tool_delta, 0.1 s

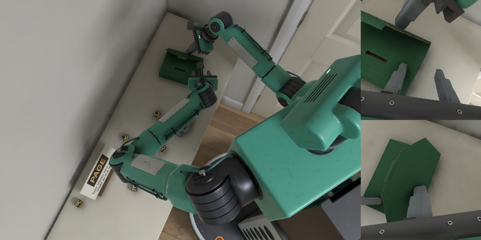R 36 1355 729, -54 84 -11, -20 0 98, 0. L 83 1374 638, -2 68 73, 100 3 0, 51. Base. Camera 1419, 0 95 30, 100 0 0

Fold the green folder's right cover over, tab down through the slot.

R501492509510498485500 L496500503499499499499 B500500500
